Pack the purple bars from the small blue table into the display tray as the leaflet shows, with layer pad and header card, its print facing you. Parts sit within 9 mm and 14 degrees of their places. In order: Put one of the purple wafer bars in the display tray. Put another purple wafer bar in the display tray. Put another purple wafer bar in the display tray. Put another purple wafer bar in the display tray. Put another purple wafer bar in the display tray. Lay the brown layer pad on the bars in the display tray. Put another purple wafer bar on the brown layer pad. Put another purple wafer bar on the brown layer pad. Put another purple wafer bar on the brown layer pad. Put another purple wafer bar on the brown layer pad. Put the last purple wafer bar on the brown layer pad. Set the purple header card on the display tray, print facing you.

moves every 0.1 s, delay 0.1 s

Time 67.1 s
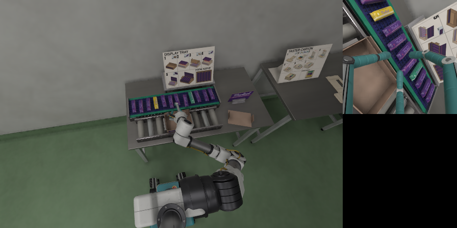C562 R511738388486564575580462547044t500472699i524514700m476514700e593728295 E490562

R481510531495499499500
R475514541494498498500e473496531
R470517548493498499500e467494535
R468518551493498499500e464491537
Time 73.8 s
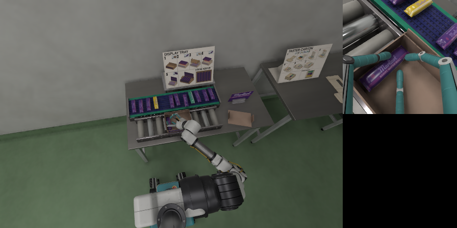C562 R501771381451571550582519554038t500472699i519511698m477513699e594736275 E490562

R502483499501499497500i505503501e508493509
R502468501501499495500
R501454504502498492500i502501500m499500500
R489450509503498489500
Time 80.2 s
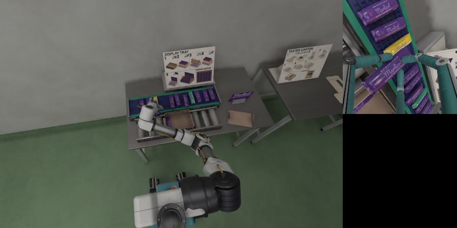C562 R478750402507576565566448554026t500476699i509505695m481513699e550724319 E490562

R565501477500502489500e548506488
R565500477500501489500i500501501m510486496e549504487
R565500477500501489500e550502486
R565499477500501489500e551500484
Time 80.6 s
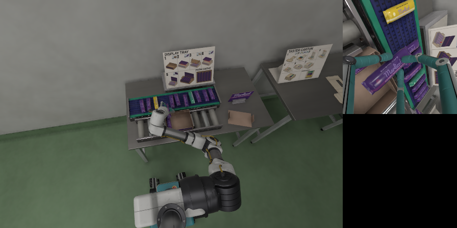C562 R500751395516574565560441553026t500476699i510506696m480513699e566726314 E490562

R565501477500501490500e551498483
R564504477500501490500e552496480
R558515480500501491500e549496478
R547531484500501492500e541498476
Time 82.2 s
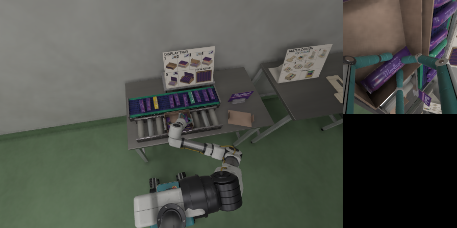C562 R530771386529571564552432552026t500476699i508505696m479512699e590727300 E490562

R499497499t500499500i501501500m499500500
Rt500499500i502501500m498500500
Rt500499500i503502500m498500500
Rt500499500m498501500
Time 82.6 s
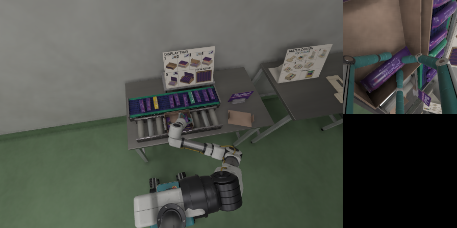C562 R530771386529571564552432552030t500473699i510506696m477513699e590727300 E490562

Ri503502500m499501500
Ri509505502
Ri510505503
R498493499500500501500t500499500i509505503m499501500
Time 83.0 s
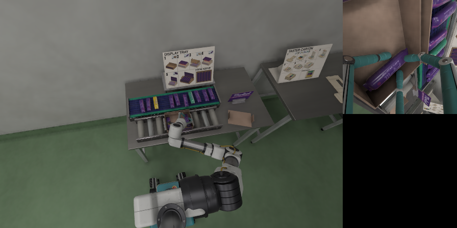C562 R530771386529571564552432552038t500473699i518511698m476513699e590727300 E490562

R496482499499500502500i505503502
R491467499499501505500i503502501
R484452500499502508500e493495513
R472451504498501511500
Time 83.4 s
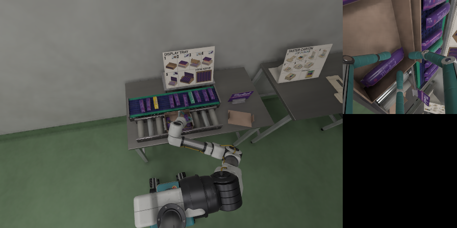C562 R528763386526573563555435552043t500472699i524514699m475514699e589726302 E490562

R458458511498500512500i501500500
R446473518498499512500
R438485522498498512500e456501523
R435493524499498512500e456500521
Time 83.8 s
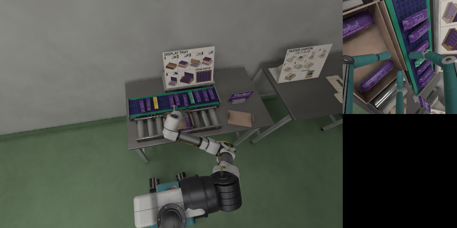C562 R512753391515577562563444554044t500472699i524514699m475514699e577727309 E490562

R434496525499497512500e458498519
R434498525499497512500e457497517
R434498525499497512500e458496516
R434498525499496512500e458495514
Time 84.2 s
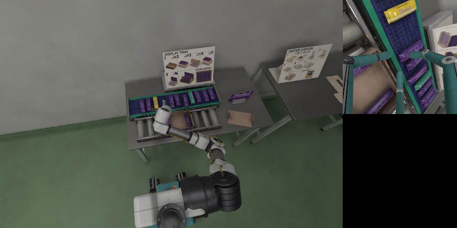C562 R490752399503580560568454557044t500472699i524514699m475514699e563726315 E490562

R434498525499496512500e459493514
R434499525499496512500e459491512
R435501524499497512500e458490512
R435505524500498510500e456488510
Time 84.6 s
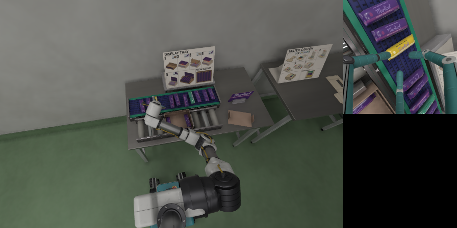C562 R468752408491580559571464560044t500472699i524514699m475514699e548723320 E490562

R436512523500498508500e453487509
R439517522e452485507
R445522520e454485505
R458519515501499502500e463487502
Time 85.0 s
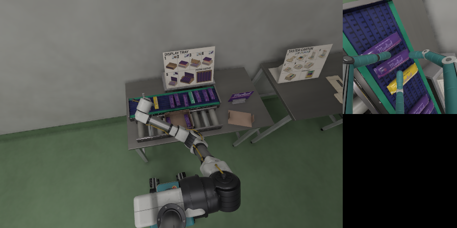C562 R448758415485580558573469561044t500472699i524514699m475514699e533718322 E490562

R475512508e478492501
hold
hold
hold
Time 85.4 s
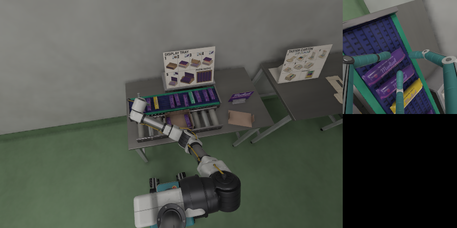C562 R443761417484579559573469561044t500472699i524514699m475514699e528717323 E490562

R500499499500500500500
R499501500
R499511501
R498521503500501500500
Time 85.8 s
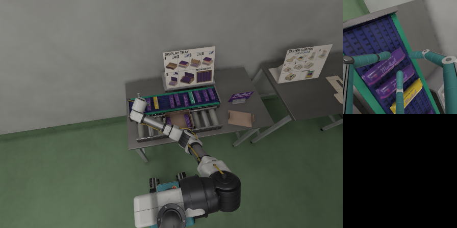C562 R442762418484579559573470562044t500472699i524514699m475514699e528717322 E490562

R498527504
R499524504
R499516502
hold
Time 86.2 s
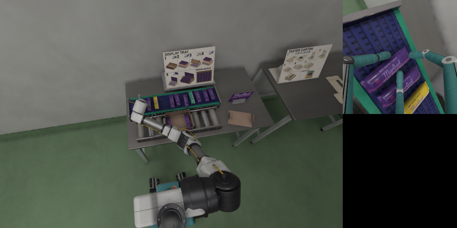C562 R442769420484579559573470561043t500472699i524514699m477515699e526717321 E490562

hold
hold
R501502499m496499501
Rm495499501
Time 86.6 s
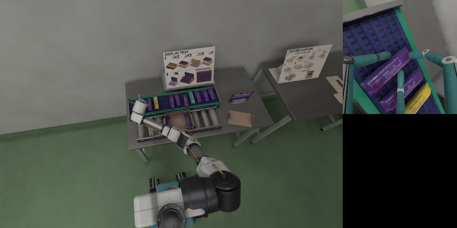C562 R442770420484580559573469561042t500472699i524514699m478514699e525717321 E490562

hold
hold
Rt500504500i496498500m504498500
Rm505498500
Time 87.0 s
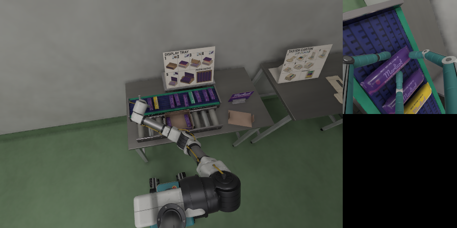C562 R442771419484580559573470561042t500473699i524513699m475513700e526718321 E490562

Rt500504500i496498500m505498500
Rt500501500i499499500m502499499
Rt500505498i494497498m507495497
Rt500509497i489494496m512492495
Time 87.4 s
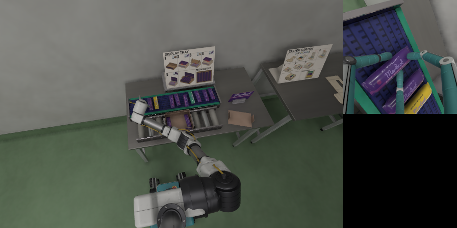C562 R442771419484579559573470561036t500475699i519511699m478513699e526718321 E490562

Rt500511497i488493496m514491496
Rm513490496
Rt500508498i495497499m511490496
Rt500507499i497498500m509490497
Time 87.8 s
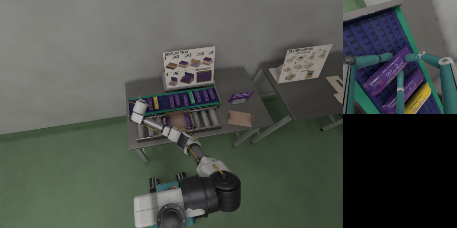C562 R442770420484579559573470561031t500477698i516509698m479513699e526718321 E490562

R499495499t500508498i496497499m510489496
R499485499t500509498i494496499m512488496
R500471499t500508498i496498499m510489496e502493508
R502455498t500507498i500501500m508489496e505491511
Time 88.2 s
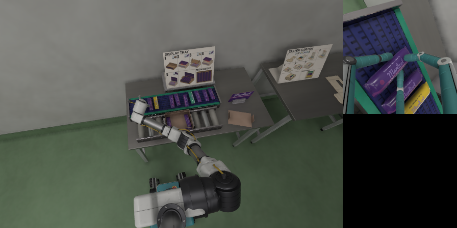C562 R442767419484579559573470561029t500476699i513507697m479513699e526717321 E490562

R511450493499501502500e515495510
R525454485499502504500m508488497e529505504
R541466477498502506500t500508498
R552480471498502507500t500509497i499499500m509488496
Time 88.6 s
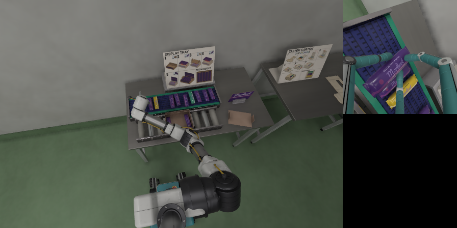C562 R449752416482579558575473560031t500476699i514509697m479512699e535718323 E490562

R558491468497502508500t500511497i498498499m511487495
R559497467497503508500i497498499m512486495e561526475
R560499467497503509500t500510498
R560499467497503509500i498499500m511486495
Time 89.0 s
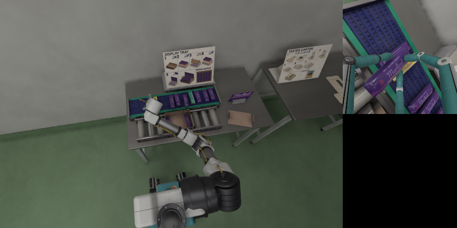C562 R467750406476579557579482559030t500476699i514508697m479511699e553727315 E490562

R560500467497503509500i499499500
R560500467497503508500e561513463
R559500467497503508500e562509461
R559499467498502508500e563504459
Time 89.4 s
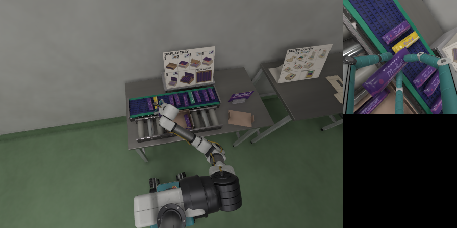C562 R486751395469578555582492557030t500476699i514508697m479511699e573732303 E490562

R558502467497502509500i500499500m512487495e562502455
R558507467497502509500e562498450
R549519472498502508500e553497450
R535534478499502505500e538499453
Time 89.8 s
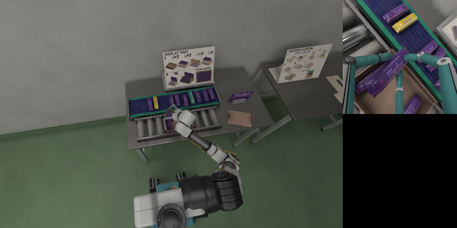C562 R504753385463576554584503555030t500476699i514508697m479511699e592732288 E490562

R519544486499501503500t499511497i501500500
R507544493
R501536497
R498527498
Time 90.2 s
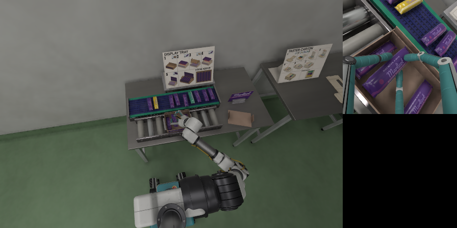C562 R508767382461575553584506554030t500476699i515508697m479511699e596734278 E490562

R498517498
hold
R499503499
hold
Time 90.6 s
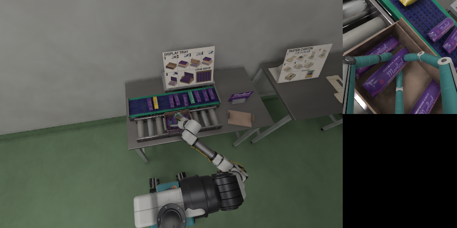C562 R508771382461575553584505554030t500476699i515508697m479511699e595735276 E490562

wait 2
R499498499t500508498m509490497
R499497499t500503499m503497499
Rt500499500m499500500
Rt500499500i501501500m499500500
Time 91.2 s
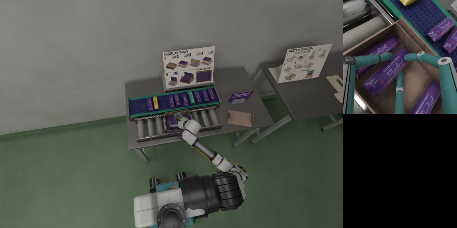C562 R508771382461575553584505554031t500475699i515508697m479512699e595735276 E490562

Rt500498500i502501500m499500500
Rt500499500m499500500
hold
Ri503502501
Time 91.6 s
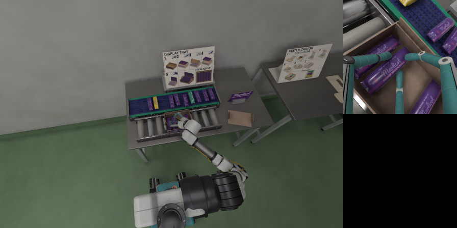C562 R508771382461575553584505554035t500473699i517509698m477513699e595735276 E490562

R500493499500500499500i506504501m499501500
R502482499501500498500t500499500i506504501
R501466502501499496500t500499501i504503501m499501500e506491518
R499451505501498493500i502502501e503488531
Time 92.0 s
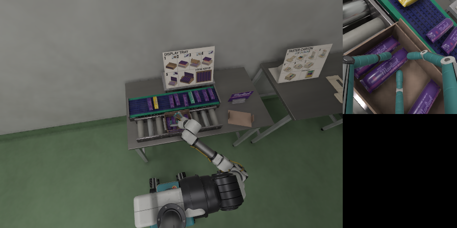C562 R509769382461575553584505554040t500473699i522512698m476513699e595734277 E490562

R487449513501497491500m500501500e489489545
R470459523502497489500t500499500i501501500e468494555
R454474533502497488500e450497559
R444486538503497488500e441495559
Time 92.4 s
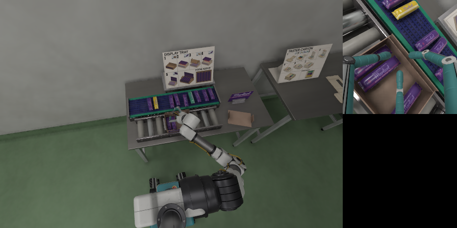C562 R504754388468578554582495556043t500472700i524514699m476514699e587732294 E490562

R440493541503497488500
R439496541503497488500
R439498540503497489500
R439499540503498489500
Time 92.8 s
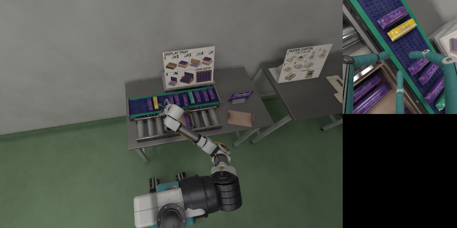C562 R487752401477580555579483559044t500471700i524514699m476514699e566729311 E490562

R440503540503498490500e438477537
R442508540502498491500
R446516537502498494500
R453522532
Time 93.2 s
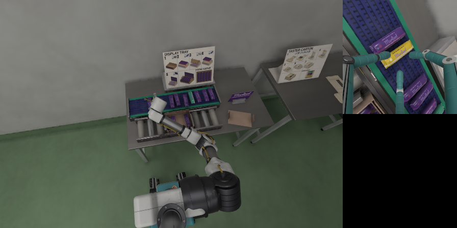C562 R468754414485581556575473560044t500471700i524514699m476514699e546721322 E490562

R465522523
R480514513
hold
hold
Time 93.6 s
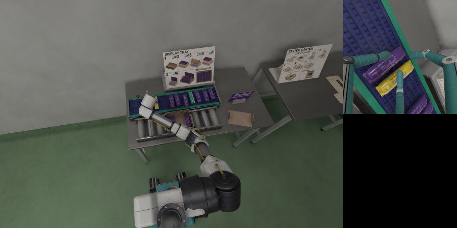C562 R458761422486581557574471560044t500471700i524514699m476514699e537718323 E490562

hold
hold
R499511501
R499522502
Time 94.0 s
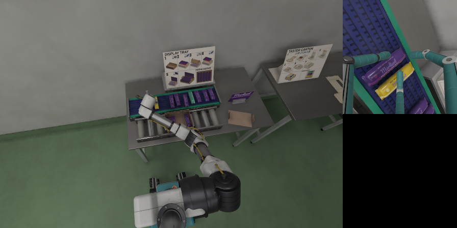C562 R458761422485581557574471560044t500471700i524514699m476514699e537718323 E490562

R499528503500501500500e496501498
R500524503
R500515502
hold
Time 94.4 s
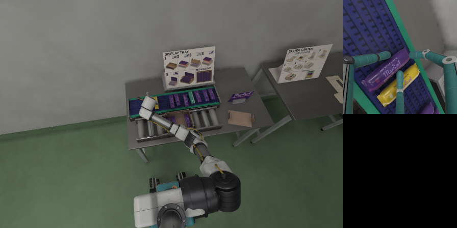C562 R458769424486581557575471560044t500471700i524514699m476514699e536719322 E490562

hold
Rm499500500
hold
hold
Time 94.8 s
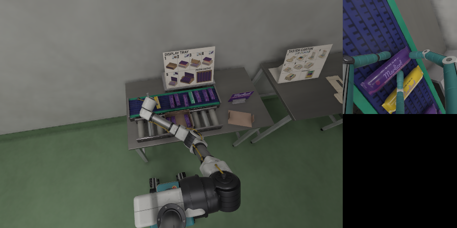C562 R458770424486581557575471560044t500471700i524514699m476514699e536719322 E490562

Rm498500500
hold
Rt500505500i497498500m503498500
Ri496498500
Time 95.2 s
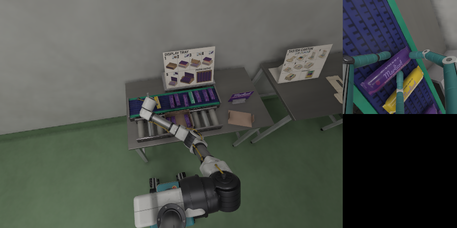C562 R458771424486581557575471560042t500473700i524514699m476514699e536719322 E490562

Rt500505500i496498500m504498500
Rt500500499i496498500m499500500
Rt500503499i498499500m503498499
Rt500507498i494496498m508494497
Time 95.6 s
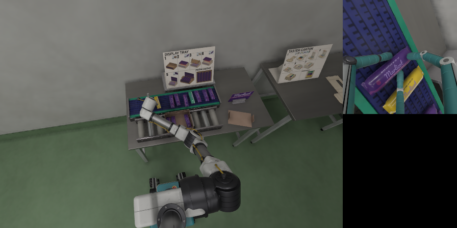C562 R458771424486581557575471560036t500475699i519511699m477514700e536719322 E490562

Rt500511497i490494496m514491496
Rt500511497i488493496m514490496
Rt500507499i495497499m509492498
Rt500507499m509491497
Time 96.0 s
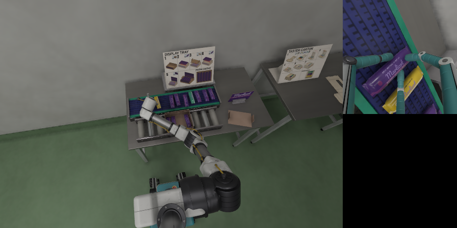C562 R458770424486581557575471560031t500477699i516509697m479514699e536719322 E490562

R499497498t500509498i495498499m511490496
R499486499t500510497i494497498m512489495
R500472498t500509497i495498499m511489496
R503454497500500499500t500507498i500501501m508489497
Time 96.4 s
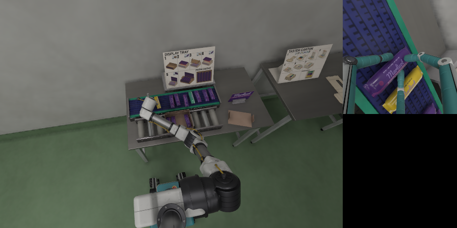C562 R458769424486581557575471560029t500478699i513508697m480514699e536719322 E490562

R511447491500500498500i502502501
R526452482501501497500t500508498m508488497e524499505
R541466472502502495500i500499500m508488496e538508497
R553482466503502494500t500509498i497498500m510487496
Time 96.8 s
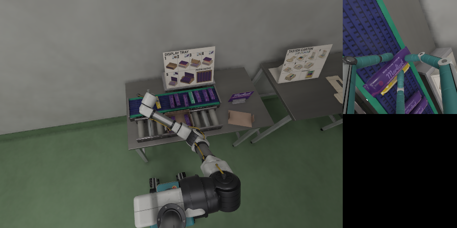C562 R463753421487581558574469559031t500477699i515510698m479514699e540718324 E490562

R558491462503502493500t500510497i496497499m511486495
R559497461503502493500t500511497i496497499m512486495
R559499460503503493500i497498499m511486495e551515477
R560500460503503493500i498499499
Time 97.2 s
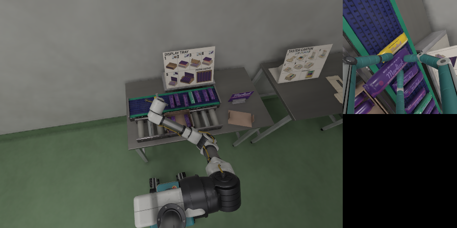C562 R484750408495579561573461556029t500477699i513508697m479513699e559725317 E490562

R560500460503503492500
R560500460503502492500
R559500461503502493500i499500500e553504472
R559503461503502493500e555501470
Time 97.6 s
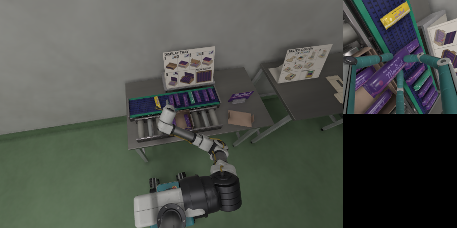C562 R504750396502577564571453553029t500477699i512508697m479513699e576728308 E490562

R556510464503503493500i501500500m511486495e553499468
R547526469502502494500e546500465
R535539477501502496500e535501467
R520544487e523502473
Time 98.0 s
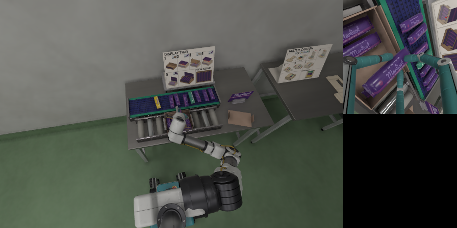C562 R521757386509574566569448550029t500477699i513508697m479513699e591728298 E490562

R509540494e512503482
R503532498500500499500e506502488
R500523498e504502492
R500512499
